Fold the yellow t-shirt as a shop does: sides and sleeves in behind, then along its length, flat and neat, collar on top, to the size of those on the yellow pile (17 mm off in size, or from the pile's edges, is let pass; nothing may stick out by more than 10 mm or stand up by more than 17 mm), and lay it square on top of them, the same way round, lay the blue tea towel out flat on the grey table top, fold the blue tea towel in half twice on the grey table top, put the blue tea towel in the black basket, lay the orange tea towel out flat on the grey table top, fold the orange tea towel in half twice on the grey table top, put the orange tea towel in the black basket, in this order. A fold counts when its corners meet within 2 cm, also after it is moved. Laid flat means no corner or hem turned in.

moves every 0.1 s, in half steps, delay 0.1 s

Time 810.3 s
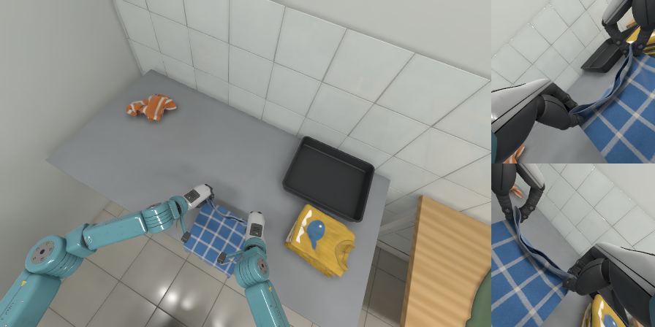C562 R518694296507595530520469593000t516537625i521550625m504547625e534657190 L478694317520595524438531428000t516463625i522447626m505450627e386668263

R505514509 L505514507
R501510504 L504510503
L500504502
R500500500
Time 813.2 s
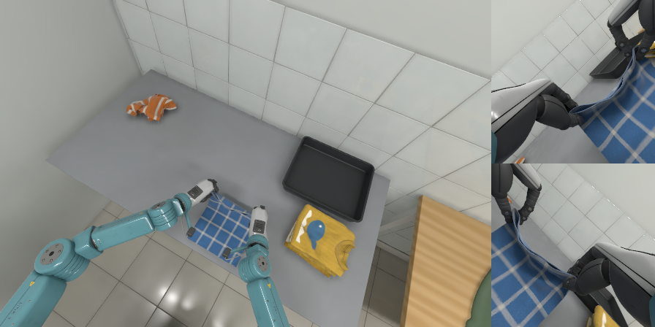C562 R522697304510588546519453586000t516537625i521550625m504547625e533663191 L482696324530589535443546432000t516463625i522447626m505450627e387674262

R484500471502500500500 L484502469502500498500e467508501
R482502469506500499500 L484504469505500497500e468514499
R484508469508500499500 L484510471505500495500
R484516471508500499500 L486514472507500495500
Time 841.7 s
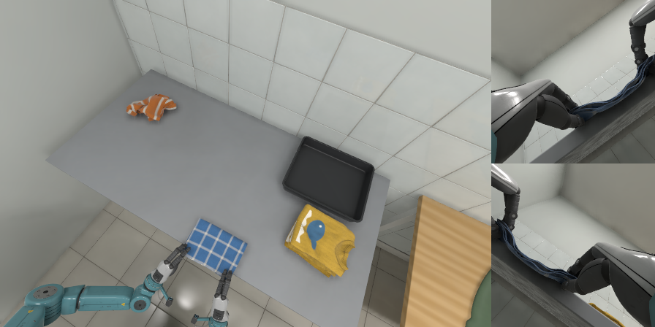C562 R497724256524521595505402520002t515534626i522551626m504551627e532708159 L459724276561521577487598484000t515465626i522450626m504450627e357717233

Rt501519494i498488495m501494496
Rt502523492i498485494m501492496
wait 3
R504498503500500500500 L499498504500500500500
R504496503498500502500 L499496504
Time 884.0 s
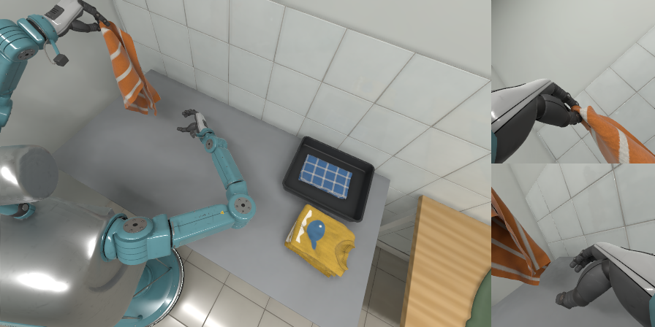C562 R443696403412540525521487597059t515510625i521584625m504584626e506678301 L399604416538567564465574443000t515457625i524446626m504457624e318639361

hold
hold
hold
hold
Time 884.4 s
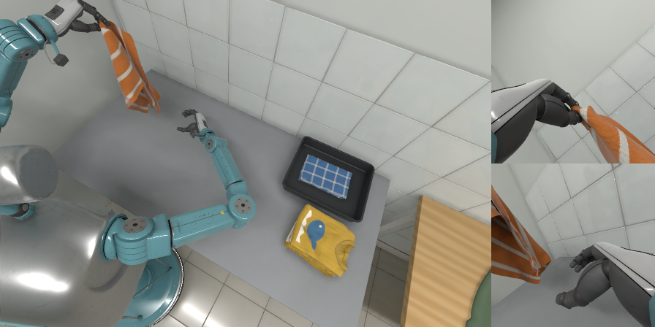C562 R443696403412540525521487597059t515510625i521584625m504584626e506678301 L399604416538567564465574443000t515457625i524446626m504457624e318639361

hold
hold
hold
hold
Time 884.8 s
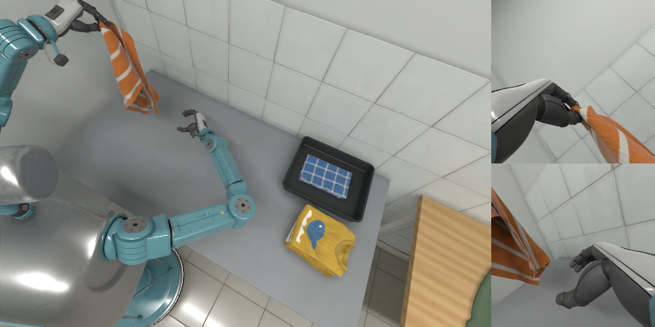C562 R443696403412540525521487597059t515510625i521584625m504584626e506678301 L398604416538567564465574443000t515457625i524446626m504457624e318639361

hold
hold
hold
hold
hold
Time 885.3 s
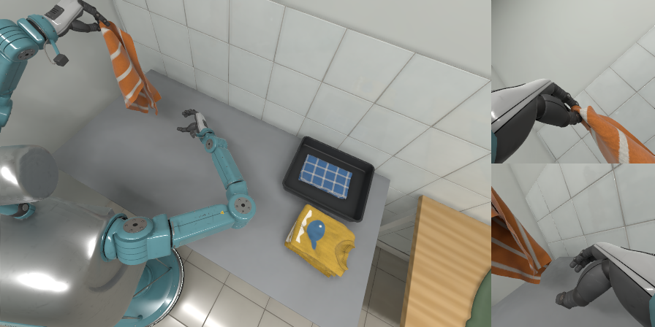C562 R443696403412540525521487597059t515510625i521584625m504584626e506678301 L398604416538567564465574443000t515457625i524446626m504457624e318639361

hold
hold
hold
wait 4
R498500498500502500500
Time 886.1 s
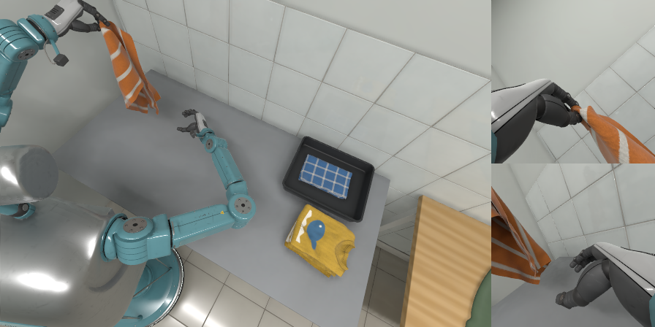C562 R443696403412540525521487597059t515510625i521584625m504584626e506678301 L398604416538567564465574443000t515457625i524446626m504457624e318639361

R496498497500504502500
R494496497501508504500
R489496494501510508500
R485494494501508508500e509448507
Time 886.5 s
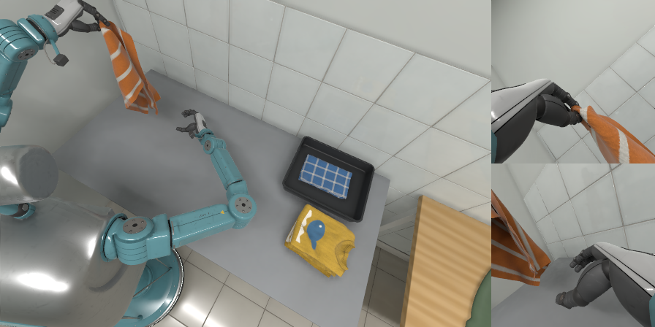C562 R442696403412539527523487596059t515510625i521584625m504584626e506676300 L399604416538567564465574443000t515457625i524446626m504457624e318639361

R487494494501508508500e508430513
R491494495499508508500e504432515
R493496493499508508500e500444514
R489498492499514510500
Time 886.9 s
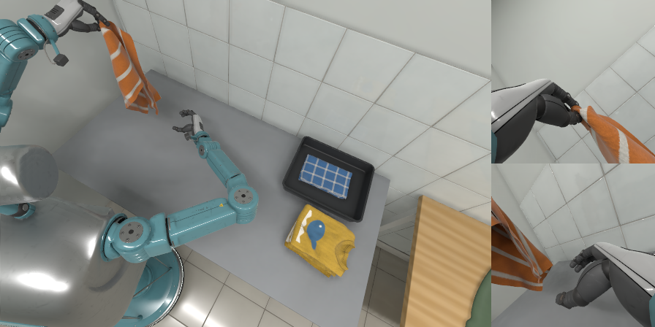C562 R440694402412534533531488594059t515510625i521584625m504584626e508664303 L398604416538567564465574443000t515457625i524446626m504457624e318639361

R485498494500516512500
R482496495500518512500
R481496495498518512500
R480498497498516512500
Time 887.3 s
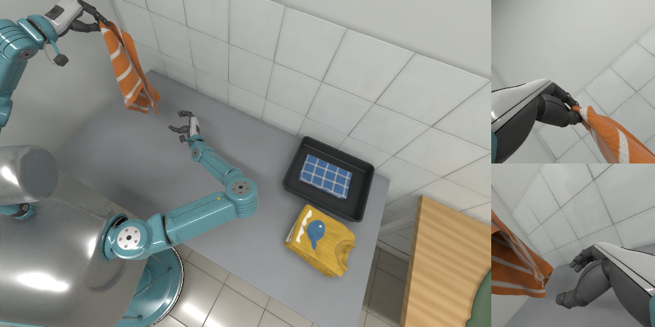C562 R437693401413525543542491590059t515510625i521584625m504584626e507657305 L398604416538567564465574443000t515457625i524446626m504457624e318639361

R480498499500516514500
R480498501502516512500
R480498501502516510500
R479498503504518511500
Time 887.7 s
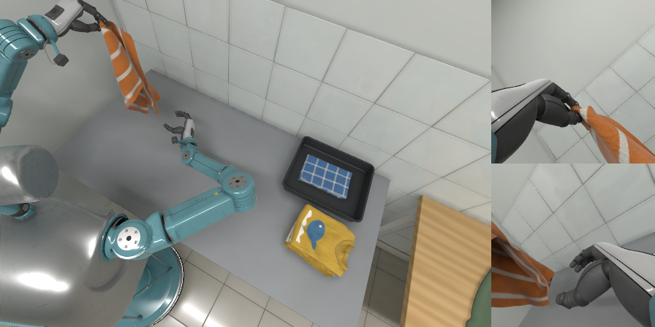C562 R433692401418518554554496584059t515510625i521584625m504584626e505657310 L399604416538567564465574443000t515457625i524446626m504457624e318639361

R479498505504518511500
R477500505504516511500
R477500505505516509500
R479500505505514509500
